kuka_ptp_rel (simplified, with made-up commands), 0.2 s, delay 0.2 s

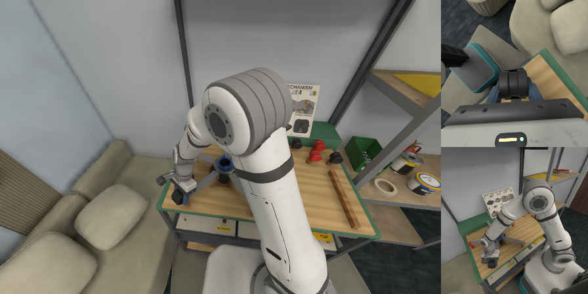R joints -48 26 120 25 39 -117, 312 368 117, -22 16 -96, 58 81 0, 45. Torso joints 497. Base. Camera 5 161 737, 71 10 -70, 14 -99 0

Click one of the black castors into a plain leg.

PTP_REL {A1 0.05, A2 0.08, A3 -0.09, A4 0.01, A5 0.06, A6 -0.05}
GRIP(60.4)
